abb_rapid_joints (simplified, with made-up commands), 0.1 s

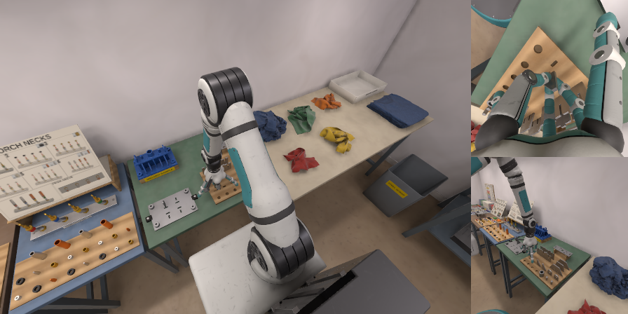R joints 0 43 119 -1 18 11, 491 -4 869, -1 -1 -100, 98 -18 0, 2, tips 0 -8 146, 98 -32 141, 6 8 146, -6 7 147, -96 -32 142. Torso joints 793. Base. Camera 9 151 1733, 54 -30 -79, -48 -88 0
MoveAbsJ [0.5,42.7,119.2,-1.3,18.3,11.0], v10, fine, tool0;
g_MoveTo 2.0;
Set_thumb [0.0,-8.2,145.6];
Set_index [98.3,-31.8,141.0];
Set_middle [5.8,7.5,146.2];
Set_ring [-5.6,7.4,146.8];
Set_little [-96.5,-31.6,141.5];
Set_torso [793.4];
Set_base [0.0,0.0,0.0];

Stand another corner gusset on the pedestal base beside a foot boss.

MoveAbsJ [-3.3,42.6,119.3,-0.4,18.2,23.1], v200, fine, tool0;
g_MoveTo 13.0;
Set_thumb [0.0,15.4,127.3];
Set_index [96.1,-31.2,141.6];
Set_middle [-7.6,-10.5,130.8];
Set_ring [8.6,-12.0,129.4];
Set_little [-92.7,-29.9,143.9];
Set_base [0.1,0.0,0.0];
